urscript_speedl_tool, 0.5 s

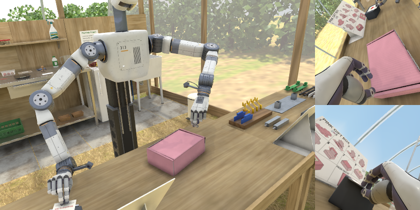R -372 591 620, 24 47 -85, 12 -88 -45, 1, tips 15 39 124, 24 55 125, 7 55 125, -10 40 66, -22 39 60. L 165 507 1016, 0 100 0, 47 0 88, 21, tips 15 -29 124, 24 -65 125, 6 -65 125, -10 -40 66, -22 -39 60. Base. Camera 669, -2 36 93, 100 7 0

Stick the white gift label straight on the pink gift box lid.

speedl(in_tool([0.001, 0.036, -0.038, 0.00, 0.00, 0.00]), a=5) # right
rq_move(254) # right
set_thumb([0.000, 0.012, -0.005]) # right
set_index([0.000, -0.004, -0.002]) # right
set_middle([0.000, -0.007, -0.003]) # right
set_ring([0.000, 0.000, -0.009]) # right
set_little([0.003, 0.001, -0.009]) # right
speedl(in_tool([0.000, 0.000, 0.000, 0.00, 0.00, 0.00]), a=5) # left
rq_move(202) # left
set_thumb([0.000, 0.000, 0.000]) # left
set_index([0.000, 0.000, 0.000]) # left
set_middle([0.000, 0.000, 0.000]) # left
set_ring([0.000, 0.000, 0.000]) # left
set_little([0.000, 0.000, 0.000]) # left
set_base([0.000, 0.000, 0.000])
